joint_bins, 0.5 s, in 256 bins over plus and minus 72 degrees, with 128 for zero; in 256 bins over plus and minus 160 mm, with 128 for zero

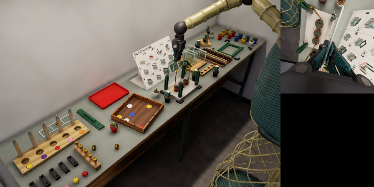R joints 112 28 57 96 -72 -67 -30, 780 -73 250, 1 -1 -100, 100 -1 1, 2. Torso joints 807. Base. Camera -72 1218 1134, 54 -57 -62, -73 -69 0

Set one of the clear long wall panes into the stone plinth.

122 127 126 127 123 133 130 0 128 128 128 128
